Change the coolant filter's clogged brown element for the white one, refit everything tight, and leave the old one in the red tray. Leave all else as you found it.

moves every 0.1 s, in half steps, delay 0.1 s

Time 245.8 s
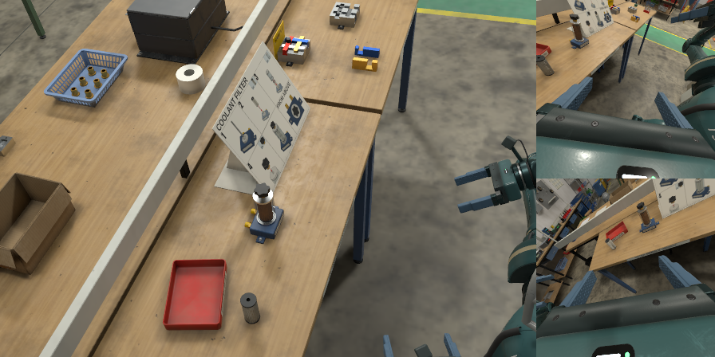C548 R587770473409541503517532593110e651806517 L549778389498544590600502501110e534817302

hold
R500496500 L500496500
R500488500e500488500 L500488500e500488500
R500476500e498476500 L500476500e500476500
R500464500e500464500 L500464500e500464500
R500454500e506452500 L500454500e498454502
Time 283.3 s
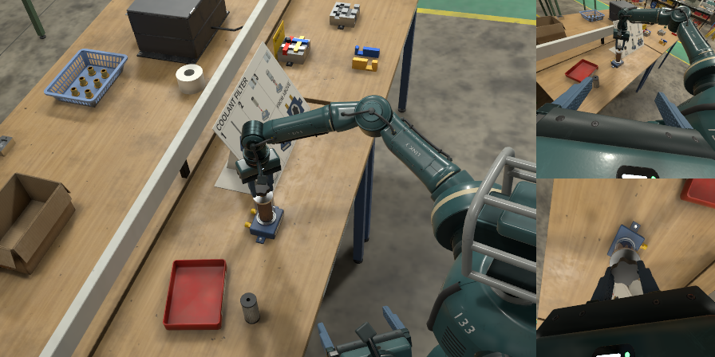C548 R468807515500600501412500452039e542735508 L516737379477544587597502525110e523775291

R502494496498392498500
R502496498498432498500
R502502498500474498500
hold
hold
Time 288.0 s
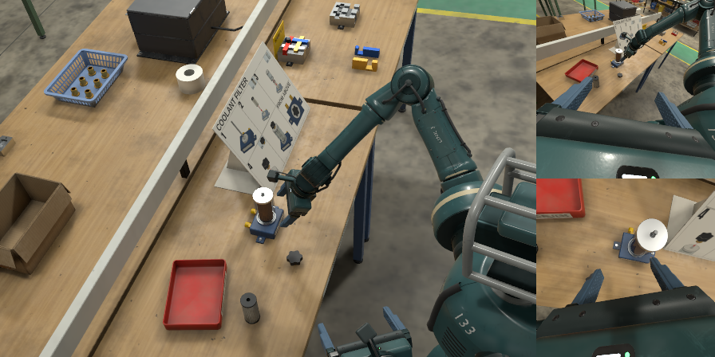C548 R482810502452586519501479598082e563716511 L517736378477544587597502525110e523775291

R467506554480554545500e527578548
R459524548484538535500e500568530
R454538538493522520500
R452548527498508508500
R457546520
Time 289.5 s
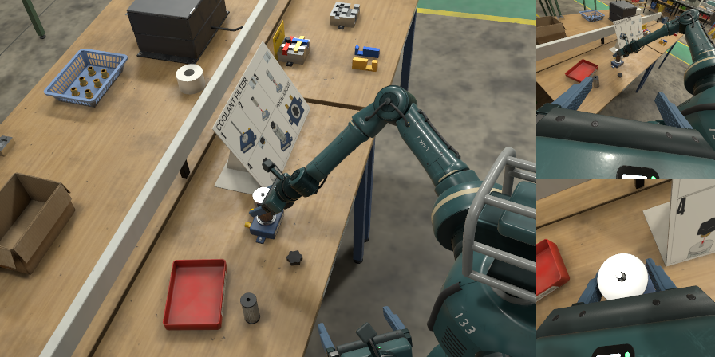C548 R464823516437572528541500591064e555736517 L517736378477544587597502525110e523775291

hold
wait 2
R500498500
R500492500
R500480500
R502464500
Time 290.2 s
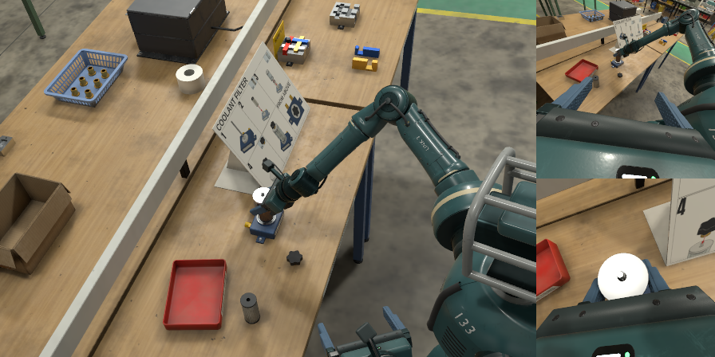C548 R464822516437572528541500591056e555736517 L517737378477544587597502525110e523775291

R502448498
R500432498e520460493
R500422500e523452489
R500418498e525454489
R500418498e525458489
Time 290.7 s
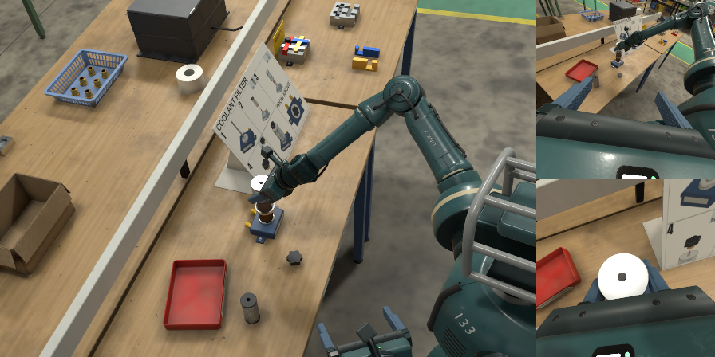C548 R464807516437572528541500591056e561727516 L517737378477544587597502525110e523775291

R500430500e521464489
R500442500e517472491
R500460500e512482495
R500474500e508490496
R500488500e504496498
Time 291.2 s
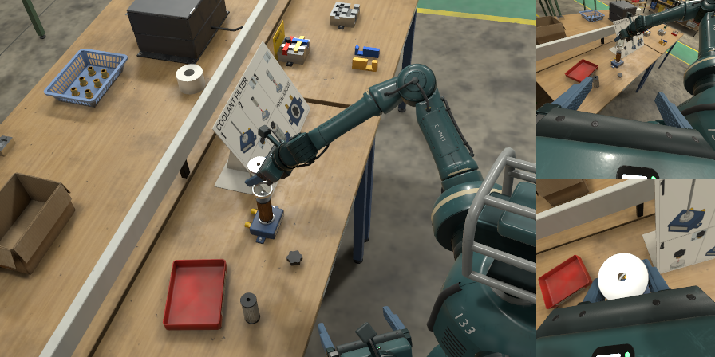C548 R464790516437572529541500591056e566719514 L517736378477544587597502525110e523775291

R500496500e502498500
hold
hold
R510500509
R523504521498502500500
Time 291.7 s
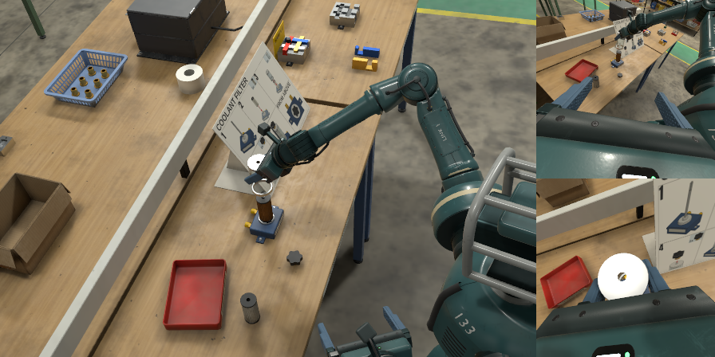C548 R464788516437572529541500591056e566718514 L517736378477544587597502525110e523775291

R542514538498506500500
R555528551500508500500
R565548560502510500500e556542531
R571566564500512500500e558550529
R571582562500510500500e555556527
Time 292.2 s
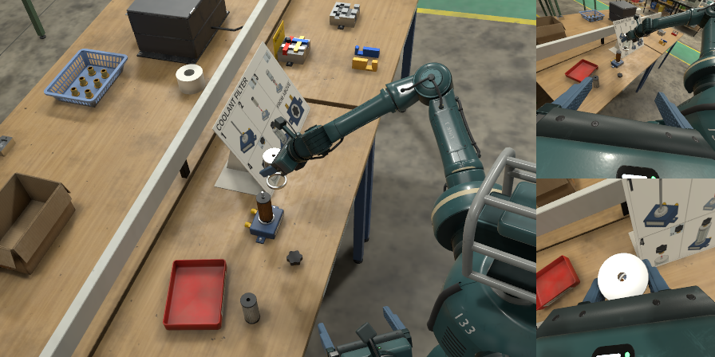C548 R476795527438572532546500589056e578725521 L517736378477544587597502525110e523775291

R567590558500510500500e539546518
R563590556502510498500
R555586549502508498500
R542576536500506500500
R529568526500504500500
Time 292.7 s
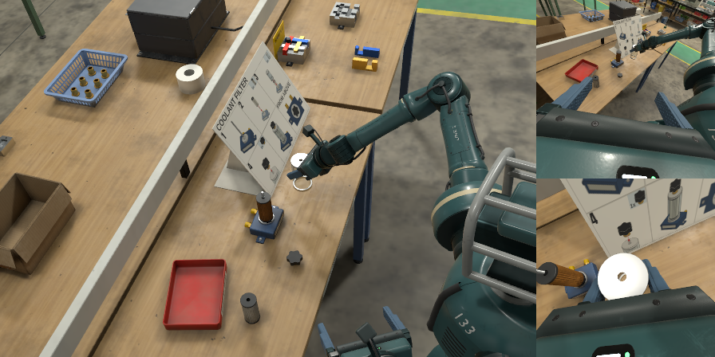C548 R493818542441572537553500585056e589738526 L517737378477544587597502525110e523775291

R515548515
R506532504500502500500
R500518500
R500508500
hold
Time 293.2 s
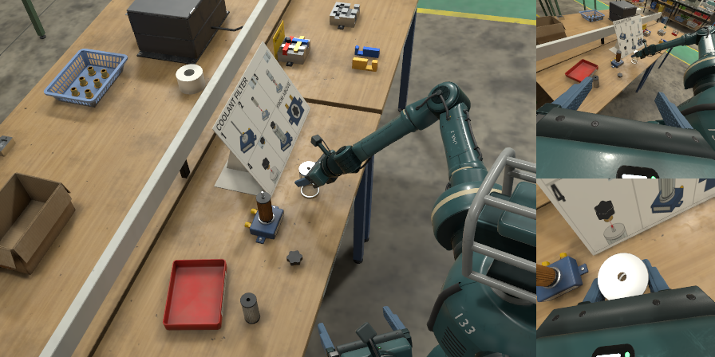C548 R497830546442572538555500583056e590746527 L517736378477544587597502525110e523775291

hold
R500500500
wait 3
R500500500500500500512
hold
hold
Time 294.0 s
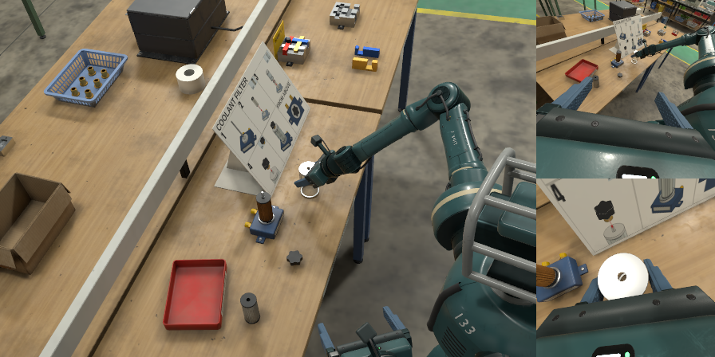C548 R497830546442572538555500583066e590746527 L517737378477544587597502525110e523775291

hold
R502498500500500500513
R508494496
R515486491
R525472483
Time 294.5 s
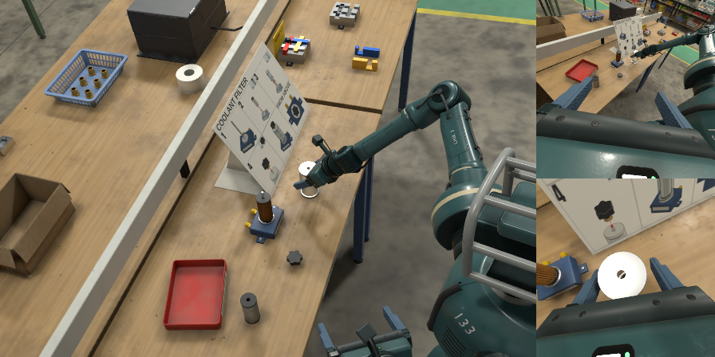C548 R498829545442572538555500583081e590745527 L517737378477544587597502525110e523775291

R533454476
R538440472
R540434472
R535438476500498500500e524424465
R525448481e516436467
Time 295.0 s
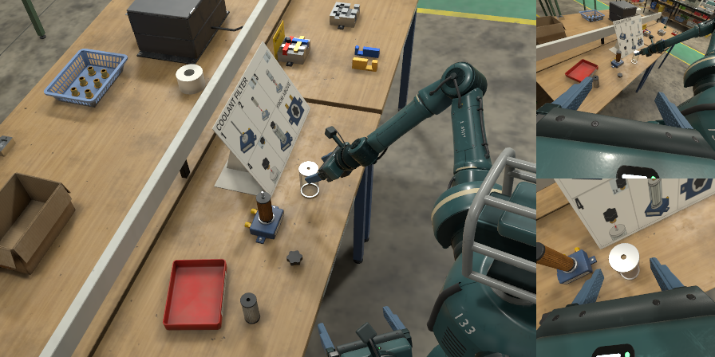C548 R507817539442572538555500583081e595727522 L517737378477544587597502525110e523775291

R515460489
R506474494
hold
hold
hold
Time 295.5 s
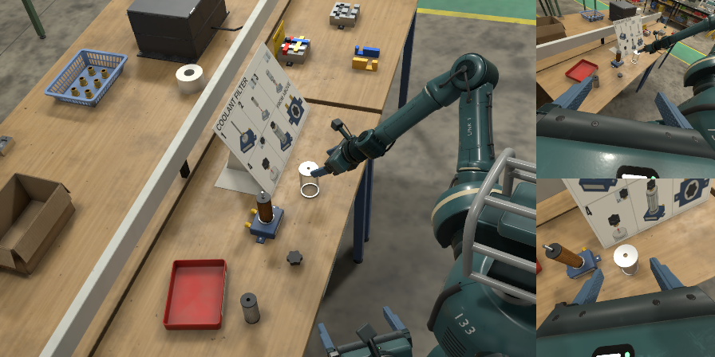C548 R511807537442572538555500584081e598716516 L517737378477544587597502525110e523775291

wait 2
R494502498
R484504493502498502500e501522514
R471506488502494504500e507540522
R459508482502492504500e502558528
R449508473504490504500e498574532
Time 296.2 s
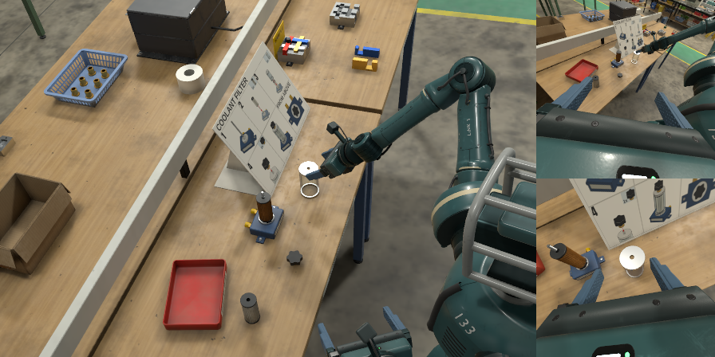C548 R506808535439571536552501585081e598721519 L517737378477544587597502525110e523775291

R440506465504488504500e494586534
R436504456502488504500e484592529
R435500450500486502500e477592523
R437496446500484502500e471590516
R443492445502484502500
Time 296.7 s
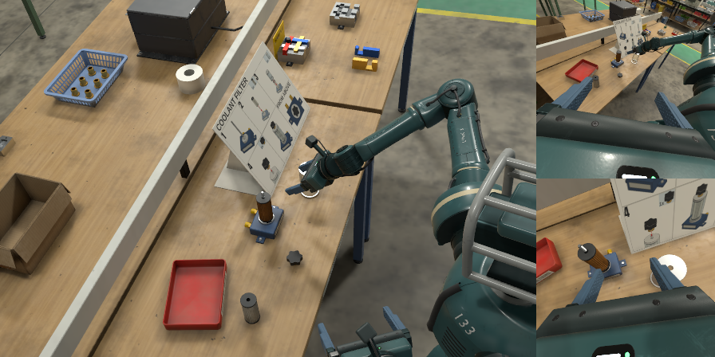C548 R489809523433568530541500591081e595744527 L517737378477544587597502525110e523775291

R451492449500486500500
R460492458500488500500
R472492468500490500500
R485496481500494500500
hold
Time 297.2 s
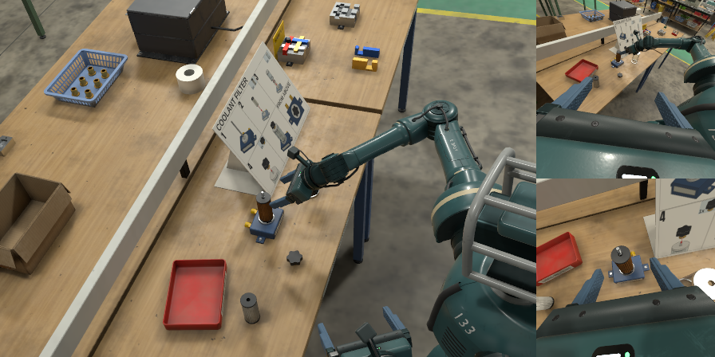C548 R479807511430568523530500595081e586761528 L517737378477544587597502525110e523775291

hold
R500500502500500500485
R494508502
R486516503
R476532505
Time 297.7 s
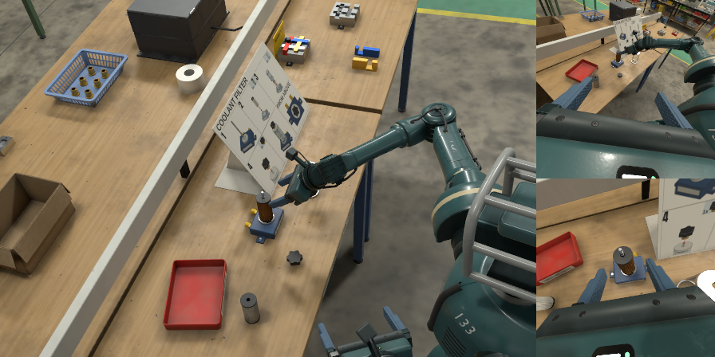C548 R477808511430567522530500595066e585763528 L517736378477544587597502525110e523775291

R466544508
R457552510
R455554512500498500500
R461546510
R469534508e477526489
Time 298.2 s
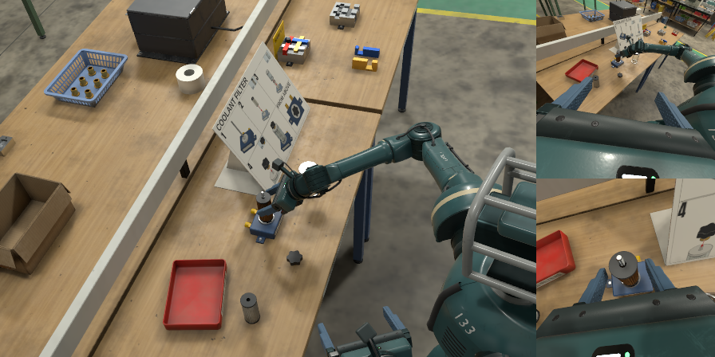C548 R467820514430568522529500596066e578776525 L517737378477544587597502525110e523775291

R482520505500500502500
R490510503
R496504502
hold
R500500500
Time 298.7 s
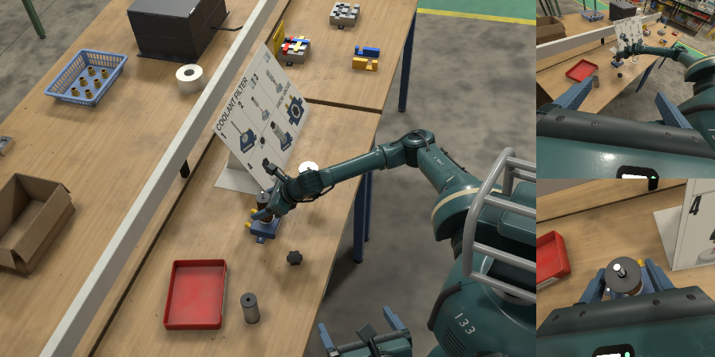C548 R463824515429567521529500596066e574780523 L517737378477544587597502525110e523775291

hold
R500500500500500500467
hold
hold
hold
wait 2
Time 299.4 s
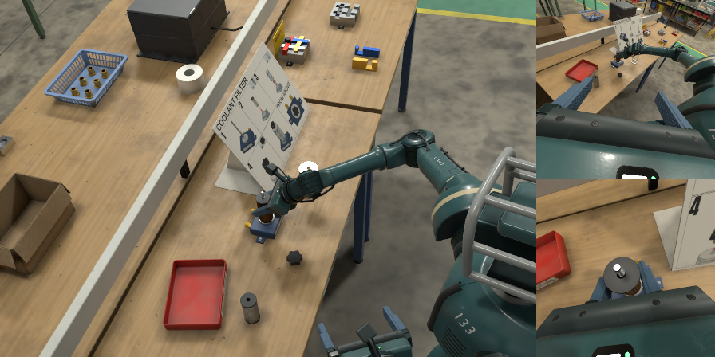C548 R463824515429567521529500596041e574780523 L517737378477544587597502525110e523775291

R500498500
R500492500
R500482500
R500466500
R500452500
